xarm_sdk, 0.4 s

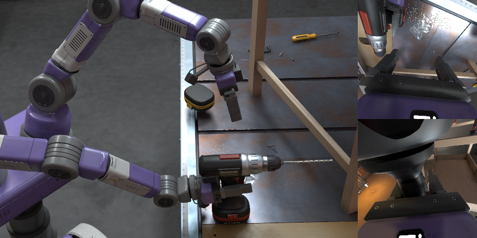R 605 375 996, 69 71 16, -72 70 0, 50. L 481 453 1140, 21 12 -97, -78 61 -9, 94. Camera 1287 -512 2155, -56 53 -64, 71 71 -3
right.set_servo_cartesian([604.8, 374.9, 995.5, 0.7, 81.0, 46.5])
right.set_gripper_position(448)
left.set_servo_cartesian([480.9, 453.0, 1139.7, -174.6, 12.8, -126.8])
left.set_gripper_position(850)

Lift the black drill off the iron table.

right.set_servo_cartesian([604.6, 374.5, 996.4, 0.6, 81.0, 46.3])
right.set_gripper_position(262)
left.set_servo_cartesian([480.9, 453.1, 1139.7, -174.6, 12.9, -126.8])
